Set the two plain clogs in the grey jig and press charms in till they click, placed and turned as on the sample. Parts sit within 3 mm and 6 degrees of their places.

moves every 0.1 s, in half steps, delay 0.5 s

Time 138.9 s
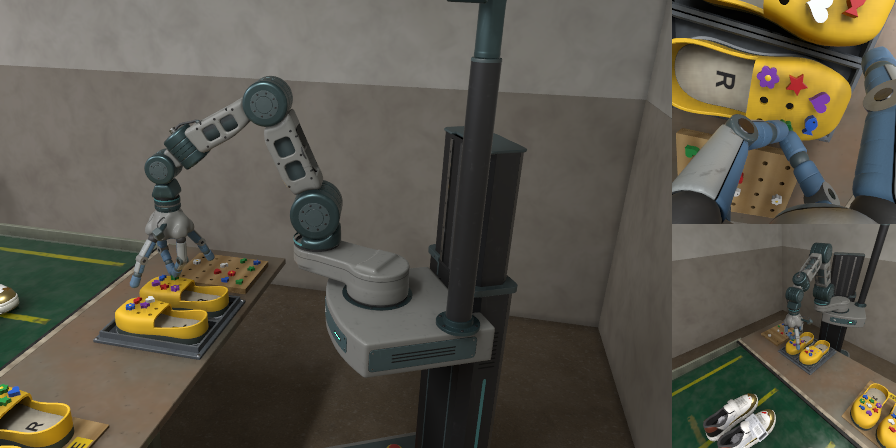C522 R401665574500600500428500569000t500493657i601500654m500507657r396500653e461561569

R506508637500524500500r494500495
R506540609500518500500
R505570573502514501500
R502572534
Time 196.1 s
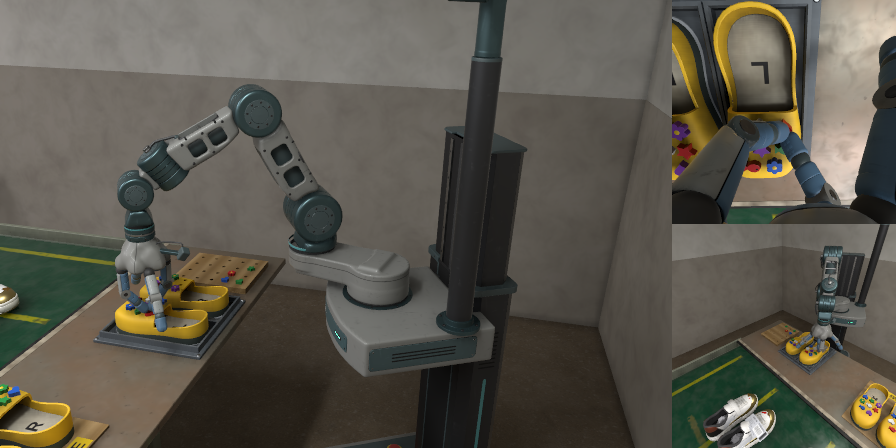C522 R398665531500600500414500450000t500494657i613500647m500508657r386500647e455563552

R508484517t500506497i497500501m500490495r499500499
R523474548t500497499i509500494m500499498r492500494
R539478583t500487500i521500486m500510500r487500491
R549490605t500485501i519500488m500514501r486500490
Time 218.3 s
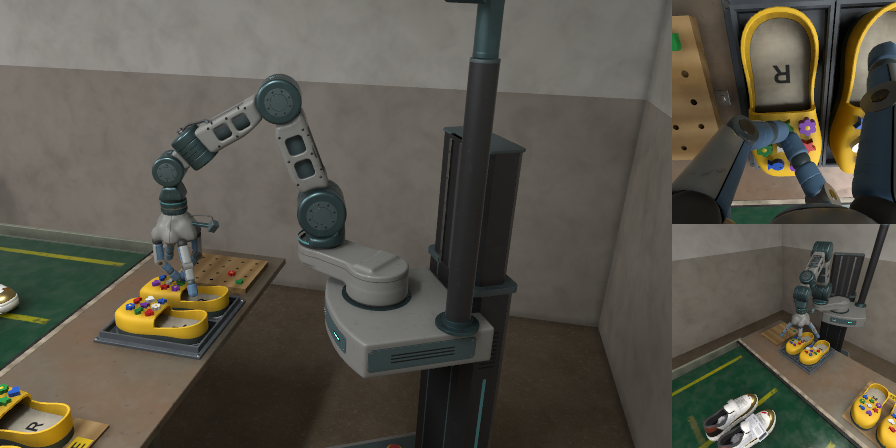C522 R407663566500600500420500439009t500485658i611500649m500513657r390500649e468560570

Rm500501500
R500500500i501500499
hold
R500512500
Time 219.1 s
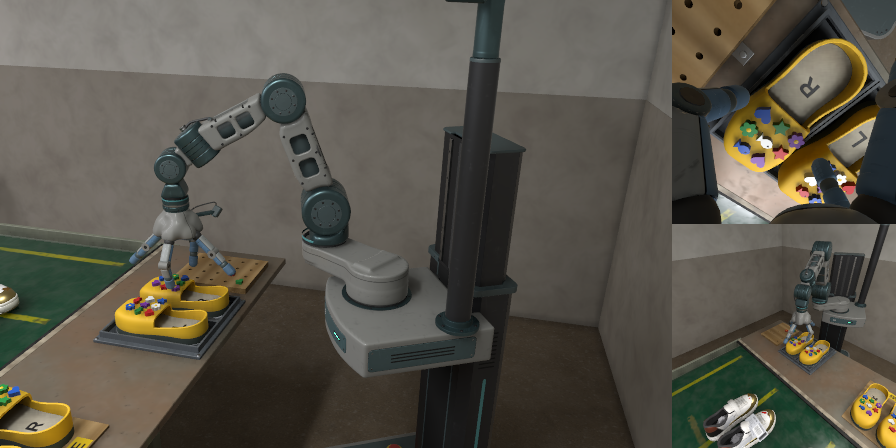C522 R408662566500600500478500403097t500442658i624500638m500558657r376500638e469560572

R500528500
R500516500
hold
hold
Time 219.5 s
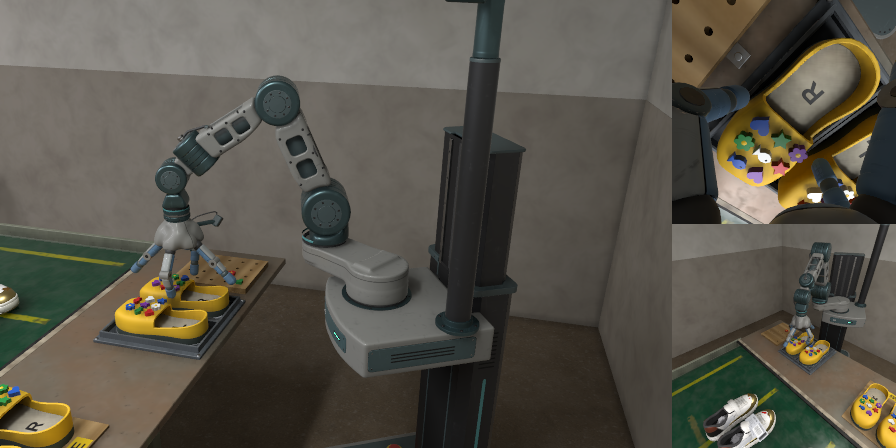C522 R408671566501600500478500403097t500442658i624500638m500558657r376500638e465562571

hold
Rt500512500m500488500
hold
Rt500511500m500488500
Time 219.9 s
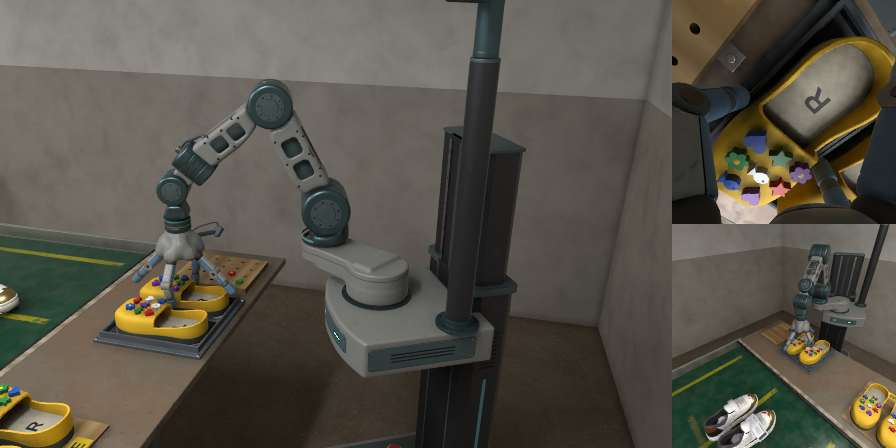C522 R408675566500600500477500403097t500442658i624500638m500558657r376500638e462563571

Rt500501499i499500501m500497499
Rt500505498i495500505m500489498r504500504
Rt500510497i493500506m500482496r507500506
Rt500512498i493500506m500482496
Rt500514497i493500505m500480495r507500505
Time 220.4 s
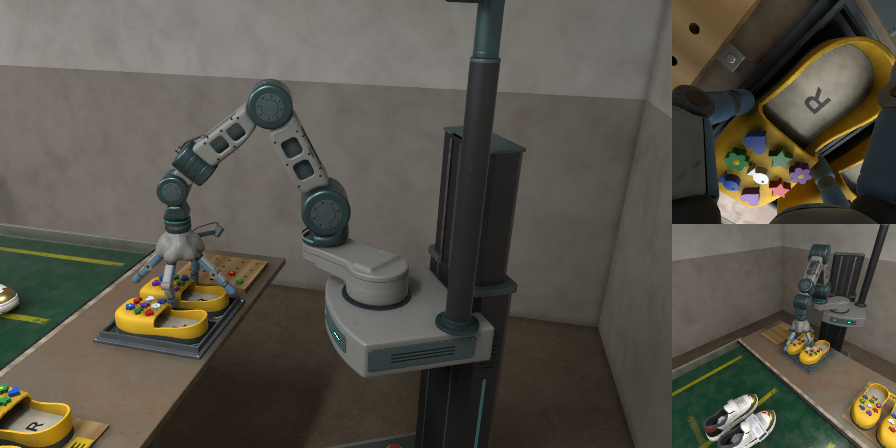C522 R408675566500600500477500403081t500450658i624500638m500551658r376500638e462563571

Ri493500505r507500505
Ri493500505r507500505
Rt500513498i493500505r507500505
Rr507500505
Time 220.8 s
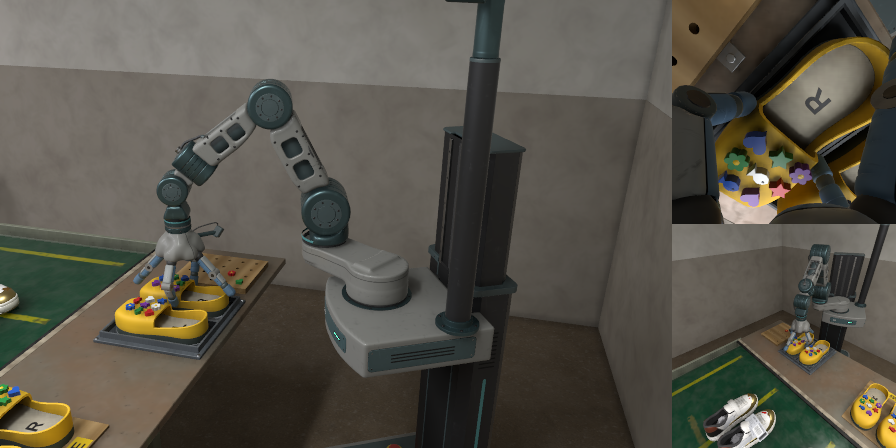C522 R408675566500600500477500403080t500451657i619500642m500549657r381500642e462563571

Rr507500504
Rr507500504
R502498497500502500500
R503498495r507500504
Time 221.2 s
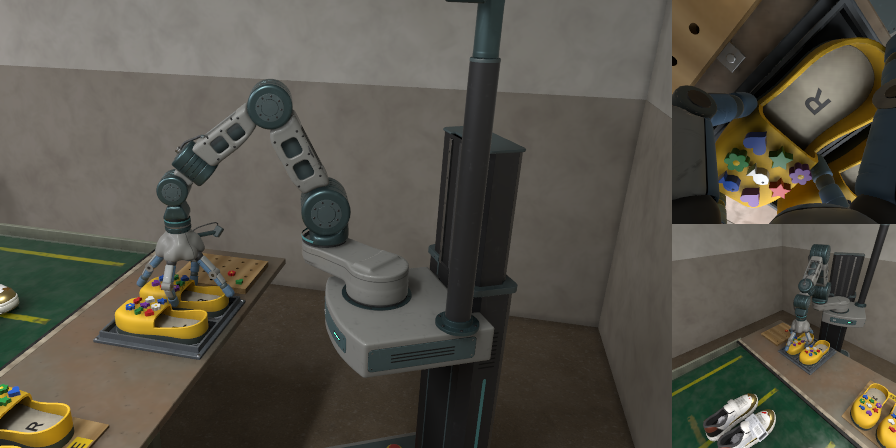C522 R408675566500600500477500403079t500452657i617500644m500549657r388500648e462563571

R502500497
Rt500506499i497500503m500490498r504500502
Rt500500499i499500500m500499500r499500500
Rt500498500m500502500r500500501
Rt500496500i498500501m500504500r501500500
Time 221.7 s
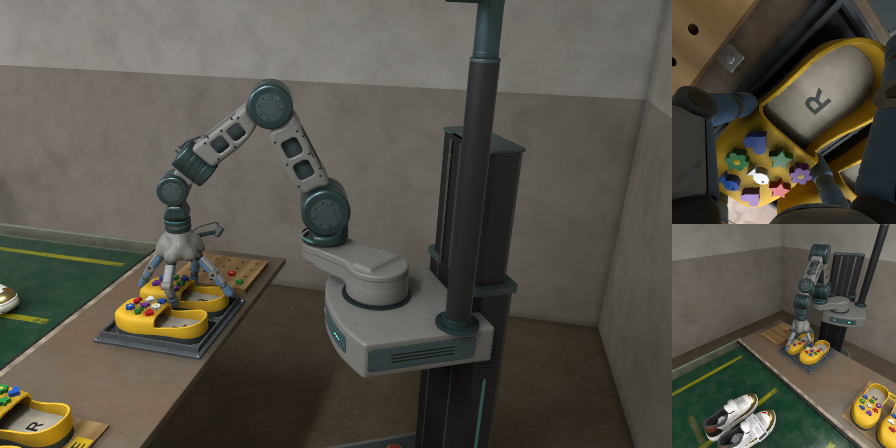C522 R408675566500600500477500403079t500452657i617500644m500550657r391500649e462563571

Rt500493501m500506500r495500496
Rt500494500i500500499m500506500r494500495
Ri506500495m500503500r494500495
Rt500499500i508500493r494500495
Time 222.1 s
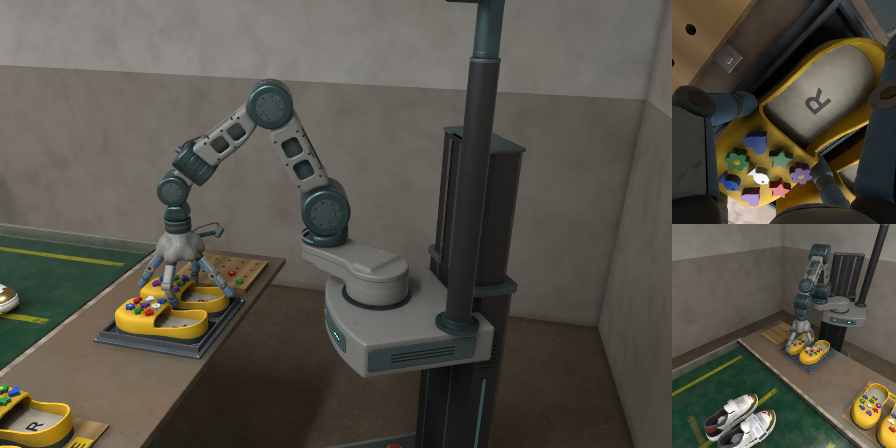C522 R408675566500600500477500403081t500450657i618500643m500551657r389500649e463563571

Ri506500495r495500495
Ri502500498r495500495
Rr495500496
hold
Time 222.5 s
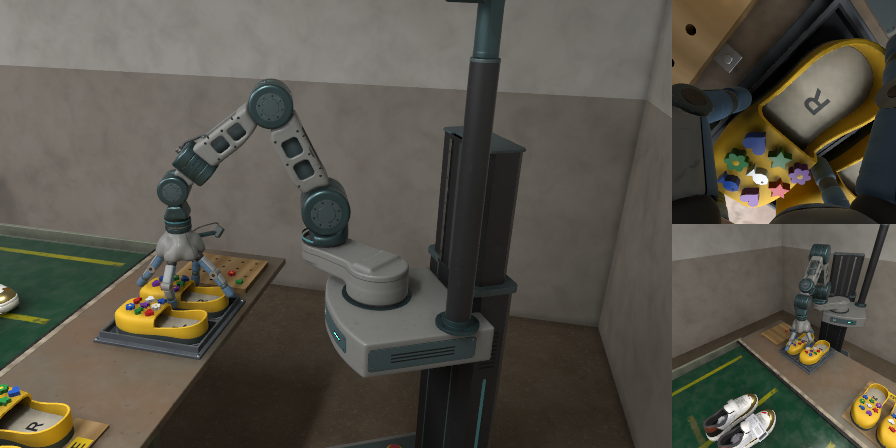C522 R408675566500600500477500403093t500444657i618500643m500556657r385500646e463563571

hold
R500468500t500499500m500501500r499500499
R498438496
R493420474
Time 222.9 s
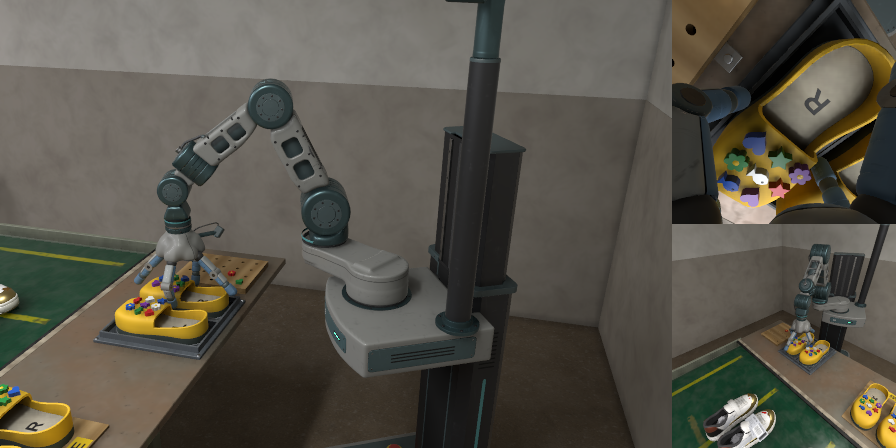C522 R408675566500600500477500403094t500443658i624500638m500557657r379500641e463563571

R485424445m500501500e521490485
R477448414
R475476396
R474500397
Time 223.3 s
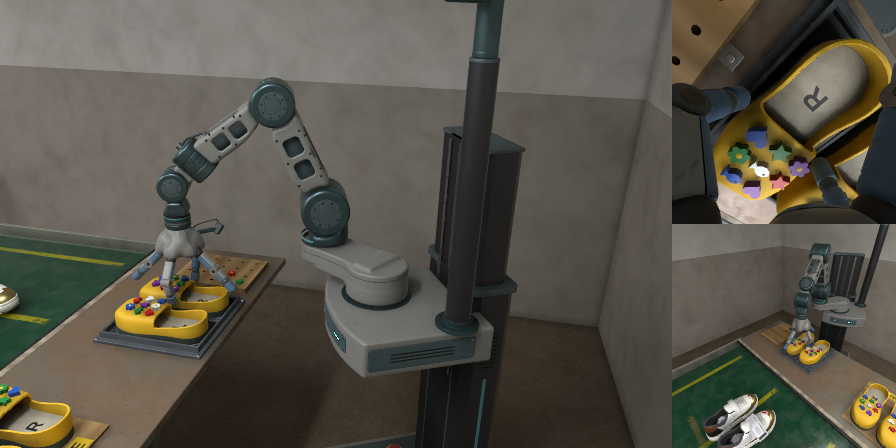C522 R408671566500600500477500403095t500443658i624500638m500557657r376500638e464562571

R477512414
R486522448
R495528475
R499518494
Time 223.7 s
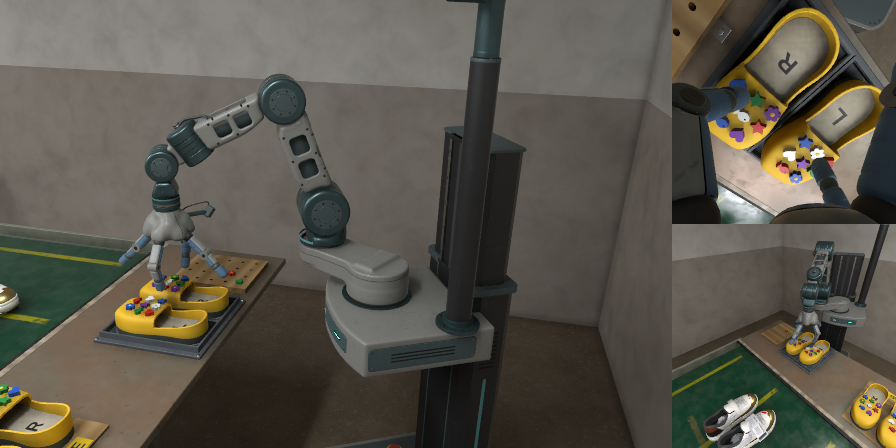C522 R404657550500600500477500403096t500442658i624500638m500557657r376500638e467560565

R500506500
R500500500
hold
R500504500
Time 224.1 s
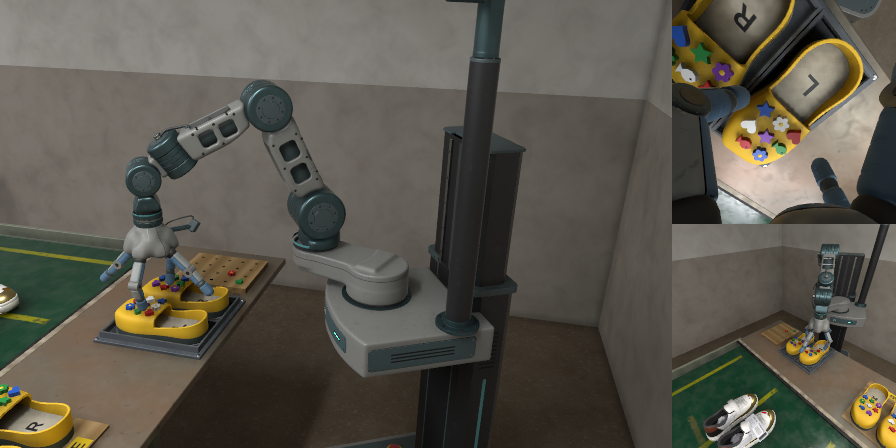C522 R401661537501600500476501403096t500442658i624500638m500558657r376500638e460562558

R502522501
R503542502500502500500
R502552501
R500548500
R500536500
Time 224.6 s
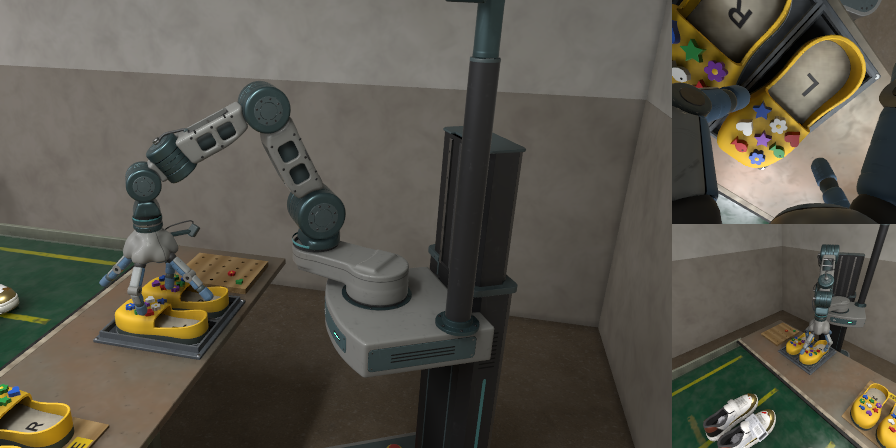C522 R401662537500600500477500403096t500442658i624500638m500558657r376500638e460562558

R500522500
R500510500
hold
hold
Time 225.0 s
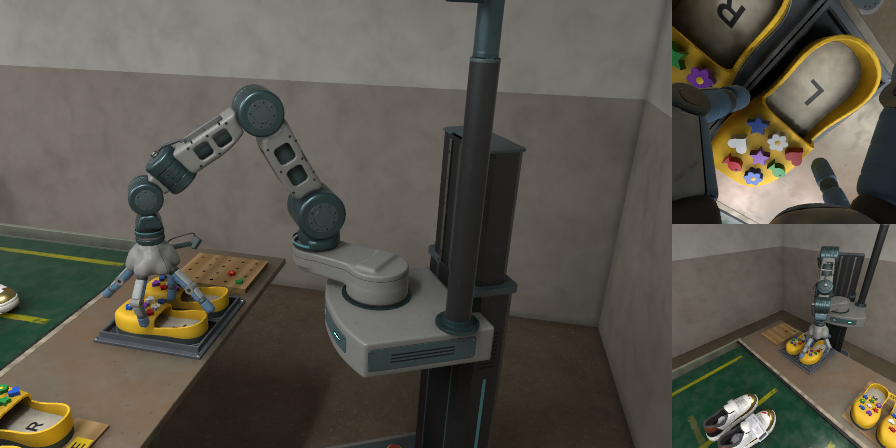C522 R401671537501600500476500403096t500442658i624500638m500558657r376500638e457564557

Rt500506500m500494500
Rt500512500m500488500
Rt500512500m500488500
Rt500503500i499500501m500496500
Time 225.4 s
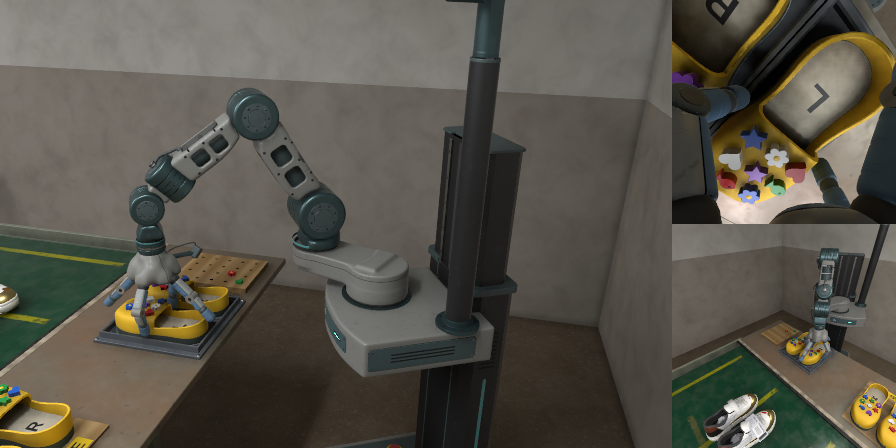C522 R401675537500600500476500403096t500442658i624500638m500558657r376500638e454565556

Rt500505498i496500504m500491498r502500502
Rt500509497i493500506m500483496r506500505
Rt500512497m500480495r507500506
Rt500513497i493500505m500479495r507500506
Rt500513498i493500505r507500505
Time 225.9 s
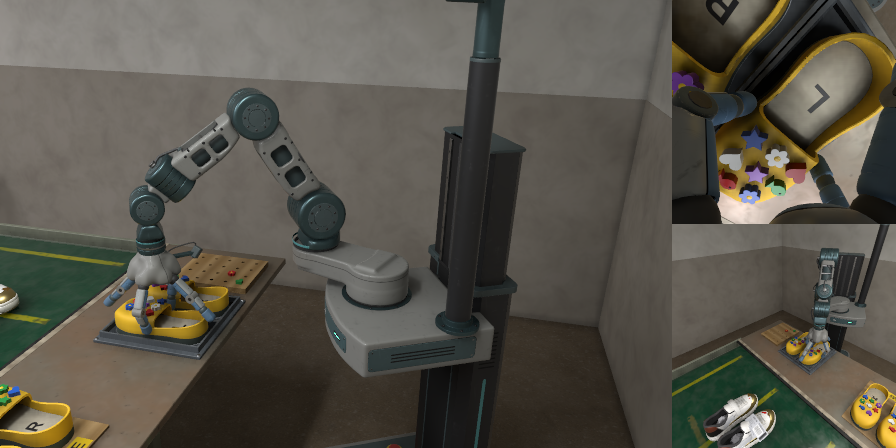C522 R401675537500600500476500403081t500451658i624500638m500551658r376500638e455565556

Ri493500505r507500505
Ri493500505r507500505
Rr507500505
Rr507500505
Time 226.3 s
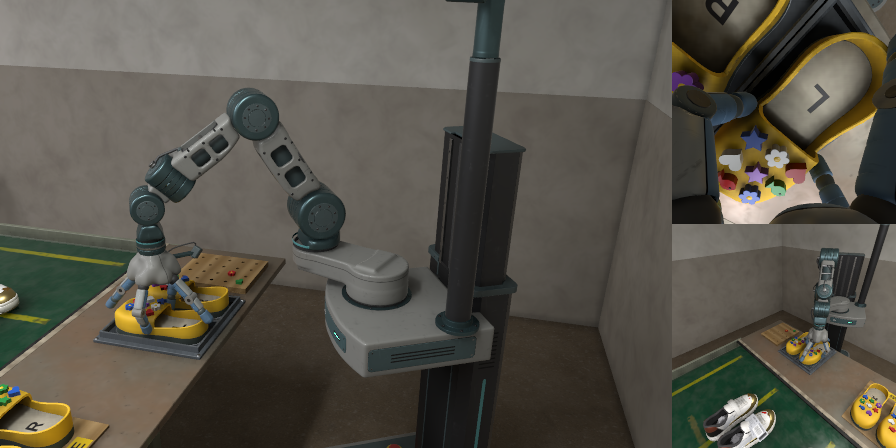C522 R401675537500600500476500403079t500451657i618500643m500549657r382500644e455565556

hold
R501498498i493500505r505500503
R499498497r502500502
hold
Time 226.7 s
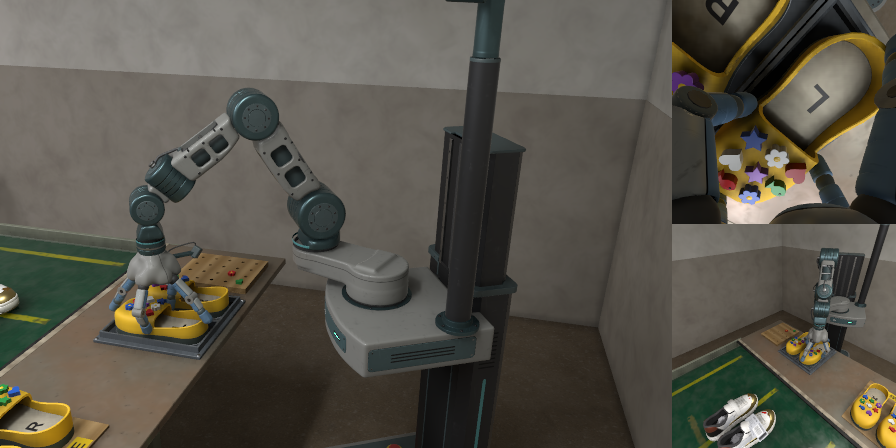C522 R401675537500600500476500403079t500452657i617500644m500549657r389500648e454565556

R500500500t500509498i495500504m500485497
Rt500503499i498500501m500495499r501500500
Rt500499500i499500500m500501500r499500499
Rt500497500i499500500m500503500
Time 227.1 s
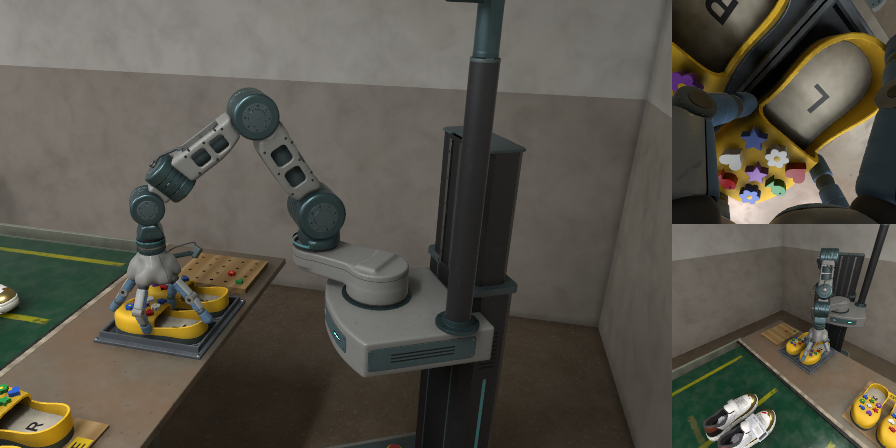C522 R401675537500600500476500403079t500452657i617500644m500549657r390500649e455565556

Rt500495500i499500501m500505500
Rt500493500i503500498m500506500r495500496
Rt500495500i502500499r492500493
Ri505500496m500502500r491500492
Ri504500497r492500493
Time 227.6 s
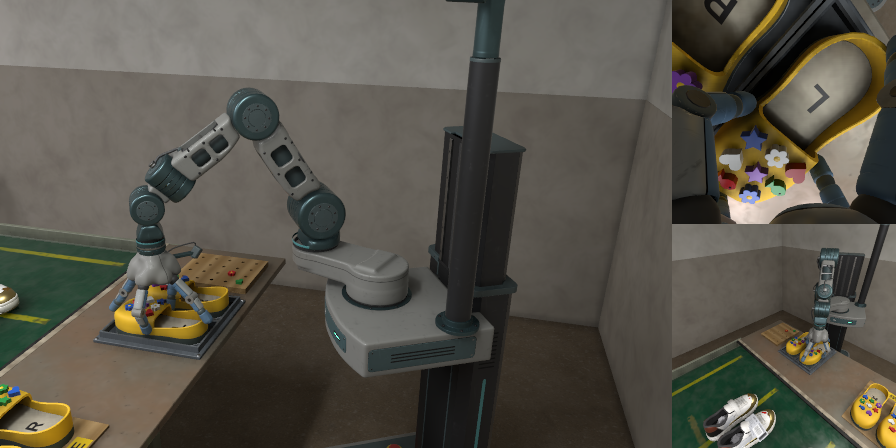C522 R401675537500600500476500403082t500450657i618500643m500551657r389500649e455565556

Ri504500497
Rr497500497
hold
Rr499500499
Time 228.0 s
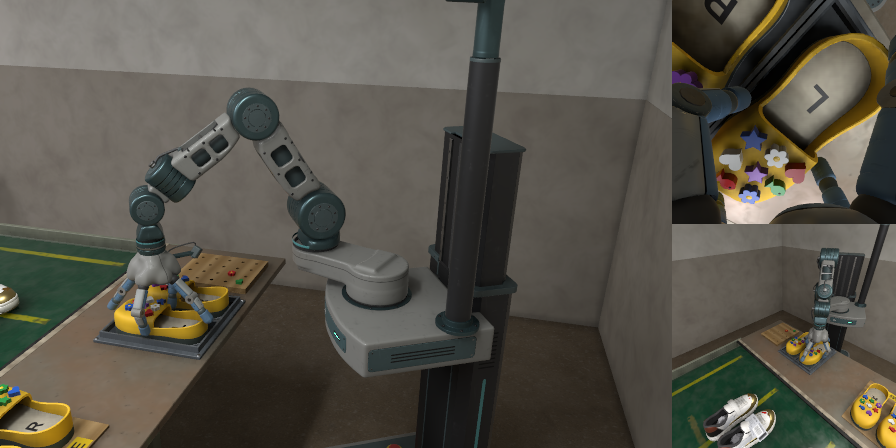C522 R401675537500600500476500403094t500444657i620500642m500556657r383500644e455565556

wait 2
R500450500
R498400503
R492374523
R484378551
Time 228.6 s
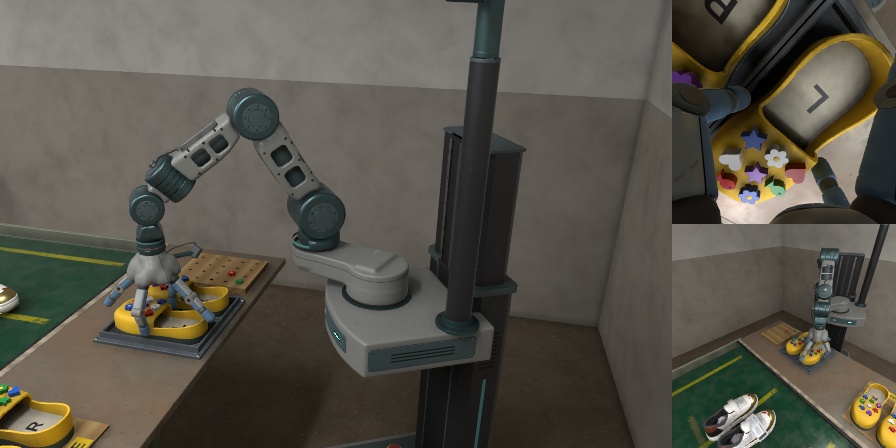C522 R401675537500600500476500403094t500443657i624500638m500556657r376500638e455565556

R475396586
R470420609
R471444603
R477460580
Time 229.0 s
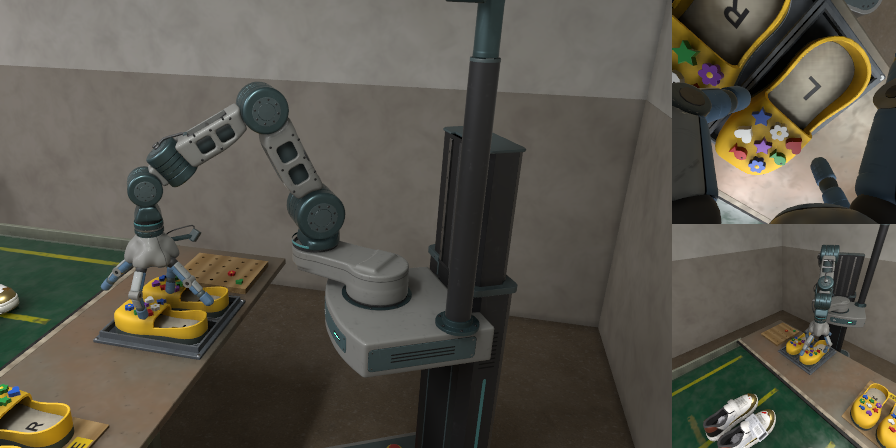C522 R401661537500600500476500403094t500443657i624500638m500556657r376500638e459562557

R486478543
hold
hold
hold
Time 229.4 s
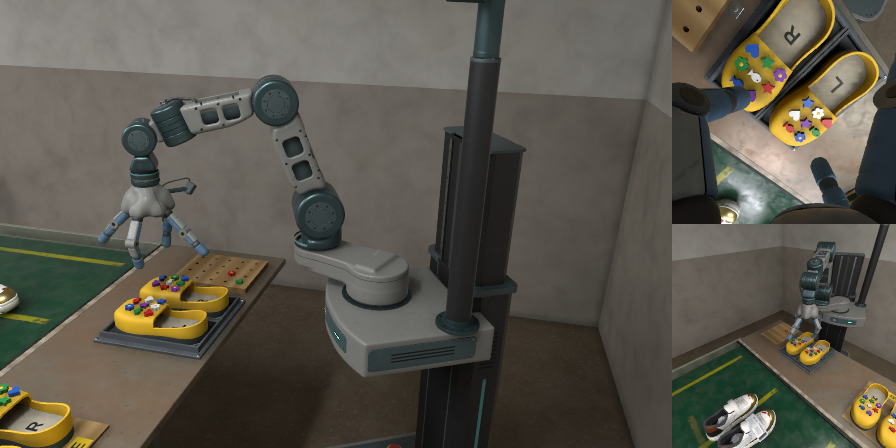C522 R396642556500600500476500403094t500443657i624500638m500556657r376500638e465560564

hold
hold
hold
hold
